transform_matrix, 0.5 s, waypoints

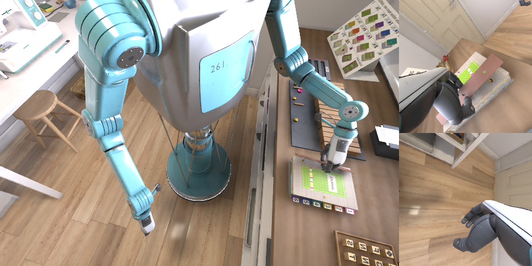R 145 -444 619, -51 -21 -84, 86 -24 -46, 40, tips 15 19 125, 21 74 125, 4 75 126. L 499 198 803, 5 3 -100, -55 83 0, 2, tips 18 -33 106, 19 -57 107, 6 -45 64. Base. Camera 396 -347 1464, -41 37 -84, 67 74 0
right matrix: 0.103 0.856 -0.507 0.145 0.950 -0.236 -0.205 -0.444 -0.295 -0.460 -0.837 0.619; gripper: 0.040; thumb: 0.015 0.019 0.125; index: 0.021 0.074 0.125; middle: 0.004 0.075 0.126
left matrix: -0.831 -0.553 0.055 0.499 -0.552 0.833 0.035 0.198 -0.065 -0.001 -0.998 0.803; gripper: 0.002; thumb: 0.018 -0.033 0.106; index: 0.019 -0.057 0.107; middle: 0.006 -0.045 0.064
base: 0.000 0.000 0.000

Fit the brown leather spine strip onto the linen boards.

right matrix: 0.103 0.856 -0.507 0.144 0.950 -0.236 -0.205 -0.444 -0.295 -0.460 -0.837 0.619; gripper: 0.041; index: 0.021 0.074 0.126
left matrix: -0.831 -0.553 0.053 0.484 -0.552 0.833 0.034 0.169 -0.063 -0.001 -0.998 0.805; gripper: 0.000; thumb: 0.018 -0.038 0.105; index: 0.019 -0.053 0.106
